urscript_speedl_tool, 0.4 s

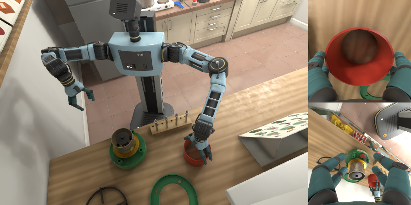R -420 626 525, 19 97 -13, 56 0 83, 61, tips 18 -38 131, 19 39 131, -19 38 131, -19 -38 131. L 158 843 342, 0 100 0, 52 0 -85, 112, tips 19 81 122, 19 -80 123, -19 -80 123, -19 80 123. Base. Camera 1650, -7 78 62, 100 9 0

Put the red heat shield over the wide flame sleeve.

speedl(in_tool([0.000, 0.000, 0.000, 0.00, 0.00, 0.00]), a=5) # right
rq_move(116) # right
set_thumb([0.000, 0.000, 0.000]) # right
set_index([0.000, 0.000, 0.000]) # right
set_middle([0.000, 0.000, 0.000]) # right
set_ring([0.000, 0.000, 0.000]) # right
speedl(in_tool([0.000, 0.000, 0.000, 0.00, 0.00, 0.00]), a=5) # left
rq_move(0) # left
set_thumb([0.000, -0.046, 0.018]) # left
set_index([0.000, 0.068, 0.021]) # left
set_middle([0.000, 0.071, 0.021]) # left
set_ring([0.000, -0.067, 0.022]) # left
set_base([0.000, 0.000, 0.000])
